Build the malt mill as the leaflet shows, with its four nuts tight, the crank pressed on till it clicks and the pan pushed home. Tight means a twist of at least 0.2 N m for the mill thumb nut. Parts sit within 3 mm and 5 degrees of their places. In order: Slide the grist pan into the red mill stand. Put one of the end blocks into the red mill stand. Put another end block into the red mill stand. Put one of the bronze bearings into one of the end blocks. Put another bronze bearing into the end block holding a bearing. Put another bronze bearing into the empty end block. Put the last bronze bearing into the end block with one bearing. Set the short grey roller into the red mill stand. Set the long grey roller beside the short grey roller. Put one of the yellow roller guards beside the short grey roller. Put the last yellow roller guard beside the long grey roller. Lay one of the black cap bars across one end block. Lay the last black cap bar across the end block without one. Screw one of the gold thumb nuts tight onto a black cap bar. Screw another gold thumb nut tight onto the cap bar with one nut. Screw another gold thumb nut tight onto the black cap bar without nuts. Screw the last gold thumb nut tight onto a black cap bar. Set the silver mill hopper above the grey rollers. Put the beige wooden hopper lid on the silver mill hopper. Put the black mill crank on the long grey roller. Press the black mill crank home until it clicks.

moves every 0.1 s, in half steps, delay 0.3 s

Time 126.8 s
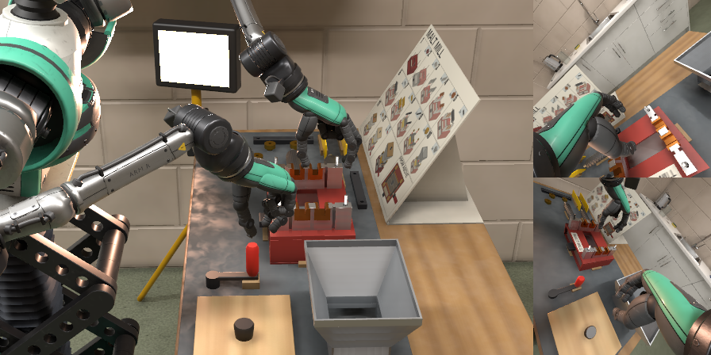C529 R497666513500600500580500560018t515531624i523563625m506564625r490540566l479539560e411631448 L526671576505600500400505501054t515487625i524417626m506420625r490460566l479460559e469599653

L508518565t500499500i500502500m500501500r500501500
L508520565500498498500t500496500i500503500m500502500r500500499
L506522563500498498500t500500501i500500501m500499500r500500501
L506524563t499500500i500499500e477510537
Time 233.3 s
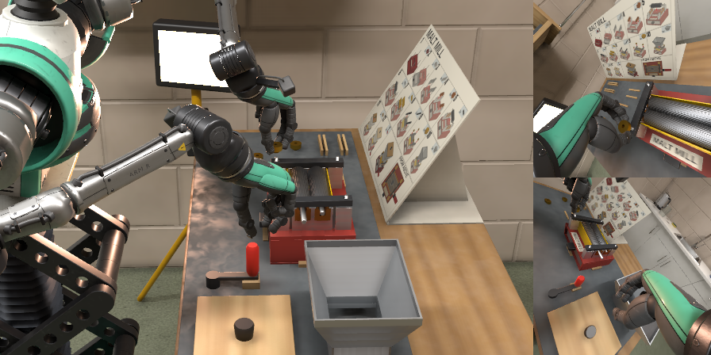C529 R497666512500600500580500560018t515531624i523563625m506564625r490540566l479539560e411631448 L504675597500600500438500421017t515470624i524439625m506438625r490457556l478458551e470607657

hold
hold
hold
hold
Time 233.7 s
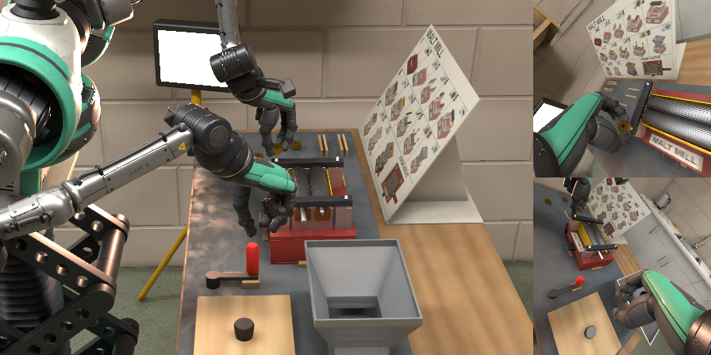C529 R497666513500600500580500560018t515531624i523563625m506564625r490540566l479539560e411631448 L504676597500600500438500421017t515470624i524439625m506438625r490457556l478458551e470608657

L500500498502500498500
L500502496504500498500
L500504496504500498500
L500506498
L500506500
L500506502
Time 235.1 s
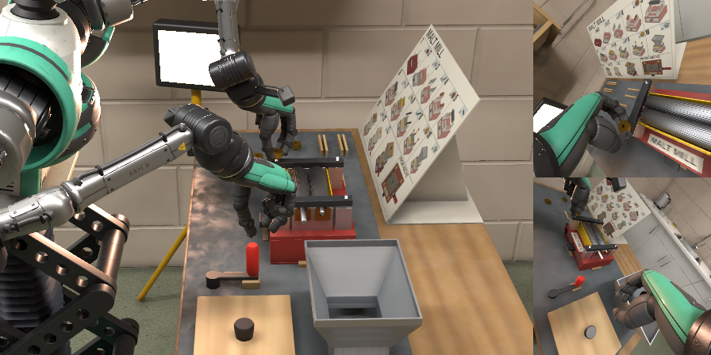C529 R497666512500600500580500560018t515531624i523563625m506564625r490540566l479539560e411631448 L504678597501600502438502421017t515470624i524439625m506438625r490457556l478458551e470609656

Lt501483495m500511495
hold
hold
hold
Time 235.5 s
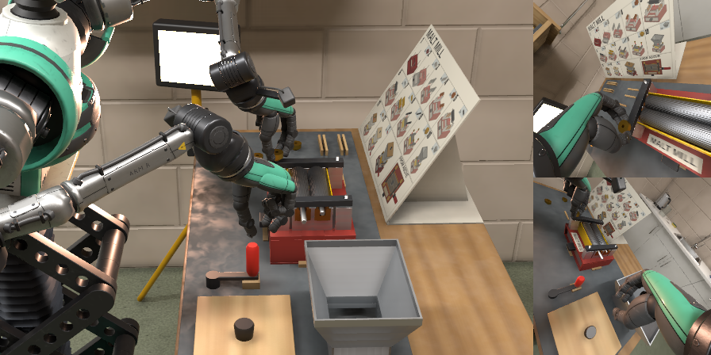C529 R497666513500600500580500560018t515531624i523563625m506564625r490540566l479539560e411631448 L505679597501600502438502421017t515470624i524439625m506438625r490457556l478458551e471609655

hold
L500500500500524500500t501480494i498510497m500512495
L502502500500552500500
L502500500498584500500e463482566
L502500500498608500500t502479493
L500502500498620500500e431498604
L500500500498622500500
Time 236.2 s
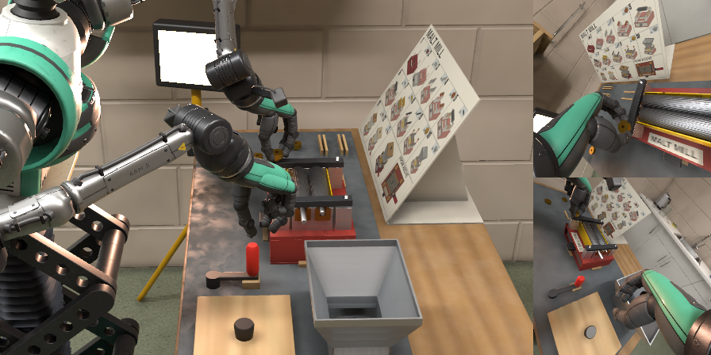C529 R497666512500600500580500560018t515531624i523563625m506564625r490540566l479539560e411631448 L505679597501600502426502433017t514471624i523439625m506438625r490457556l478458551e469608659

L500500500498612500500e430512579
L500500500496602500500e442502556
Re500500500 L500500500496592500500
Re500504500 L502500502496582500500e473494520
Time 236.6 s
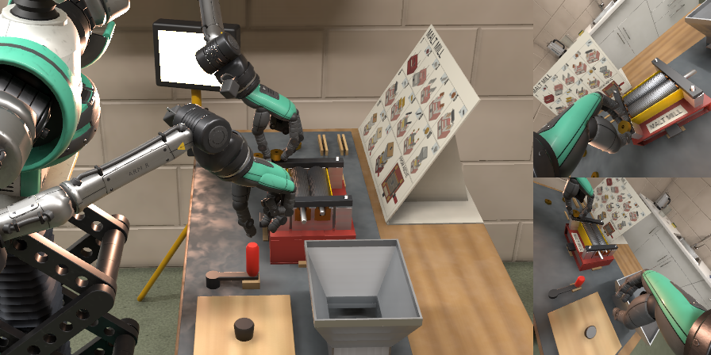C529 R497666513500600500580500560018t515531624i523563625m506564625r490540566l479539560e411631448 L505679597501600501400501506017t514471624i523440625m506439625r490457556l478458551e457607677

L502500500498576500500
L504498500498572498500e497524508
L504500498498574498500e505560510
L504498500498578500500e518580499
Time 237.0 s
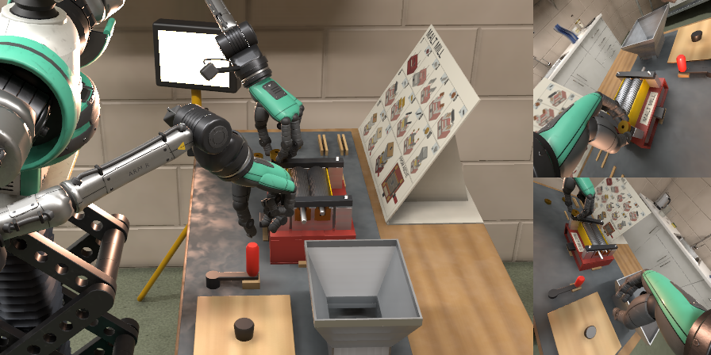C529 R496666513500600500580500560018t515531624i523563625m506564625r490540566l479539560e411631448 L504679597501600499425501567017t514471624i523440625m506439625r490457556l478458551e449607686

L504498500498582502500
L504500500498596502500
L504500500498612500500
L504498498498620500500
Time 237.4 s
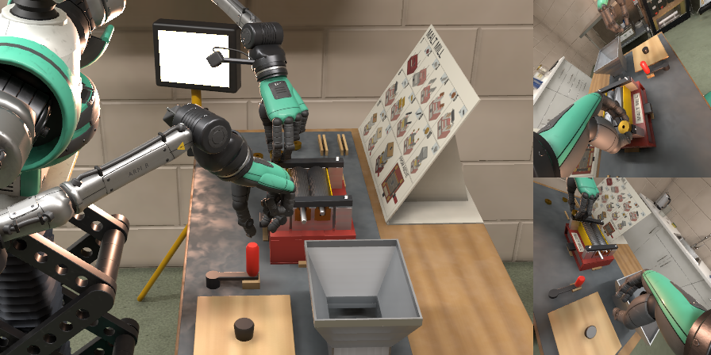C529 R496666513500600500580500560018t515531624i523563625m506564625r490540566l479539560e411631448 L504679597502600499469501595017t516472624i523440625m506439625r490457556l478458551e450617687

L504498498500624500500t498478493m499509496e572512413
L504498498500624498500
L502498498500622498500t498483494i499508497m500508496e559496402
L502498498500602500500t499494499i499504499m500504499
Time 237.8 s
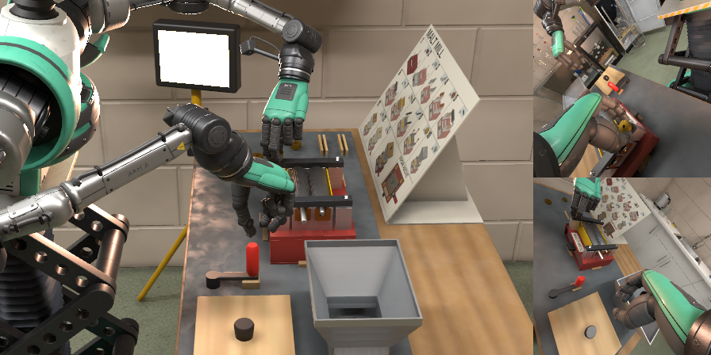C529 R496666513500600500580500560018t515531624i523563625m506564625r490540566l479539560e411631448 L504679597500600498542502591017t517471624i523439625m507439625r490457556l478458551e460625677

L502498498502578500500t500501500i500501500m500501500
L502498498502544500500t500502500i499500500m500500499
Lt500503500i500500499m500499500
Lt500503500i500499499m500498499
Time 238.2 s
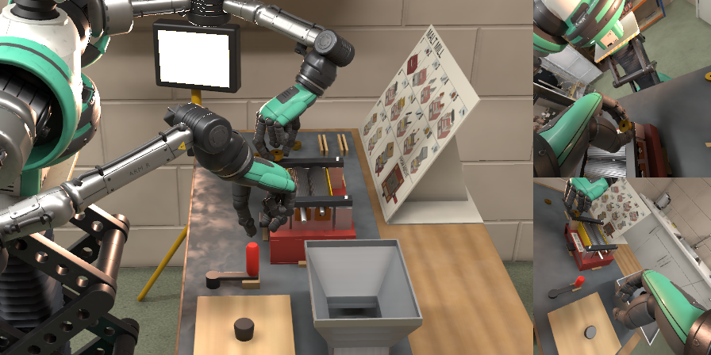C529 R497666513500600500580500560018t515531624i523563625m506564625r490540566l479539560e411631448 L505679597500600497595501532018t517470624i524437625m507438625r490457556l478458551e471625659

L500500500502500500500t500505500i500496500m500494500r500500501l500500501
Lt499503500i500496500m500493500r500500503l500502504
Lt498502500i500496500m500495500r500501504l500501503
L498498500500494500500t498500500i500499500r500502507l501502505
